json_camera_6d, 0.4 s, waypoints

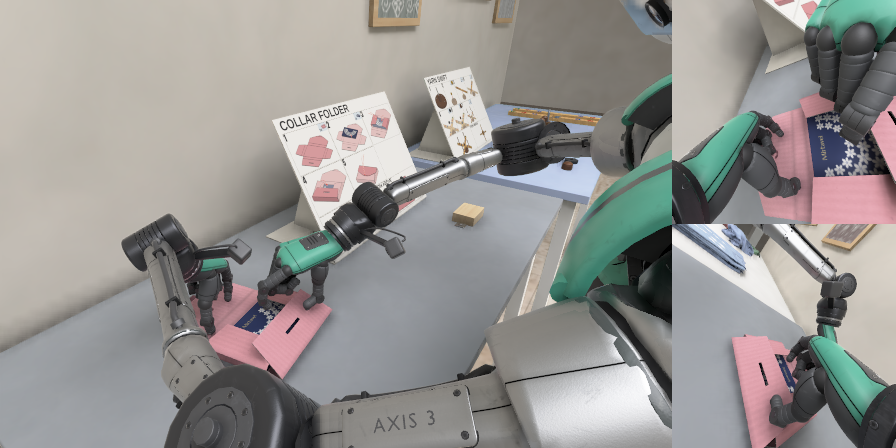R -80 136 663, -33 88 33, -83 -10 -55, 37, tips 16 11 113, 15 83 114, 6 44 74, -10 41 66, -22 39 60. L -200 150 704, 5 89 45, -6 45 -89, 47, tips 12 -4 123, 15 -89 124, 6 -43 74, -10 -40 66, -22 -39 59. Base. Camera 1289, 1 -89 -46
{"right": {"position": [-0.080, 0.136, 0.663], "rotation": [0.456, 0.457, -0.764, -0.826, -0.103, -0.554], "gripper": 0.037, "thumb": [0.016, 0.011, 0.113], "index": [0.015, 0.083, 0.114], "middle": [0.006, 0.044, 0.074], "ring": [-0.010, 0.041, 0.066], "little": [-0.022, 0.039, 0.060]}, "left": {"position": [-0.200, 0.150, 0.704], "rotation": [0.997, -0.014, -0.078, -0.063, 0.452, -0.890], "gripper": 0.047, "thumb": [0.012, -0.004, 0.123], "index": [0.015, -0.089, 0.124], "middle": [0.006, -0.043, 0.074], "ring": [-0.010, -0.040, 0.066], "little": [-0.022, -0.039, 0.059]}, "base": [0.000, 0.000, 0.000]}

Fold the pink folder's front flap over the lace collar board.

{"right": {"position": [-0.076, 0.146, 0.654], "rotation": [0.681, 0.424, -0.597, -0.688, 0.089, -0.721], "gripper": 0.037, "thumb": [0.014, 0.011, 0.113], "index": [0.015, 0.084, 0.115], "middle": [0.006, 0.044, 0.074], "ring": [-0.010, 0.040, 0.066], "little": [-0.021, 0.040, 0.060]}, "left": {"position": [-0.200, 0.157, 0.707], "rotation": [0.996, -0.015, -0.085, -0.069, 0.450, -0.890], "gripper": 0.043, "thumb": [0.010, -0.007, 0.123], "index": [0.016, -0.088, 0.124], "middle": [0.006, -0.043, 0.074], "ring": [-0.010, -0.040, 0.067], "little": [-0.021, -0.039, 0.059]}, "base": [0.000, 0.000, 0.000]}
